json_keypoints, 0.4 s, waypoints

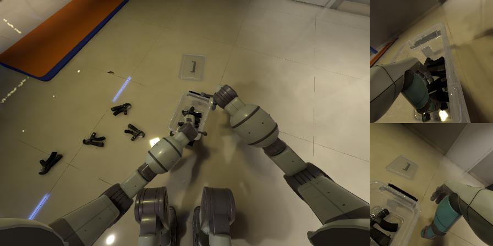R 743 -201 232, 1 0 -100, 93 -38 1, 90, tips 21 3 153, 30 113 155, 6 113 155. L 634 -37 56, 0 0 -100, -100 -1 0, 56, tips 22 -14 153, 30 -90 155, 6 -90 155. Base. Head 0 69. Camera 322 0 917, 36 0 -93, 0 -100 0
{"right": {"points": [741.4, -200.7, 352.3, 691.9, -180.1, 231.7, 793.4, -221.6, 232.8], "thumb": [21.2, 2.7, 153.3], "index": [30.1, 112.6, 154.6], "middle": [5.8, 113.0, 154.5]}, "left": {"points": [634.0, -37.0, 176.3, 595.6, -37.2, 56.4, 671.7, -36.4, 56.2], "thumb": [21.5, -13.5, 153.3], "index": [30.1, -89.8, 154.8], "middle": [6.5, -90.4, 155.0]}, "base": [0.0, 0.0, 0.000], "head": [0.001, 1.199]}

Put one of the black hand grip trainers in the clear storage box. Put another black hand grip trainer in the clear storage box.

{"right": {"thumb": [21.3, 2.2, 153.4], "index": [30.1, 112.8, 154.6], "middle": [5.8, 112.9, 154.6]}, "left": {"points": [634.2, -36.4, 212.6, 583.4, -36.8, 92.8, 684.1, -35.6, 92.4], "thumb": [21.5, -3.8, 153.3], "index": [30.2, -107.6, 154.5], "middle": [6.5, -107.9, 154.7]}, "head": [0.004, 1.198]}
